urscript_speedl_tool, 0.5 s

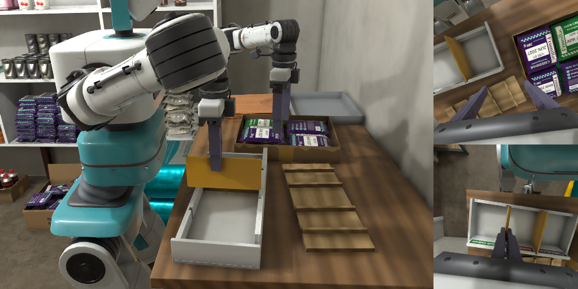R -12 394 776, 0 100 0, 15 0 99, 5. L 179 392 1036, 0 100 -1, 35 1 94, 104. Base. Camera 560, -1 40 91, 100 3 0

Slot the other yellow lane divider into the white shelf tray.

speedl(in_tool([-0.002, -0.002, 0.044, 0.00, 0.02, 0.00]), a=5) # right
rq_move(254) # right
speedl(in_tool([0.000, 0.000, 0.000, 0.00, 0.00, 0.00]), a=5) # left
rq_move(47) # left
set_base([0.000, 0.000, 0.000])
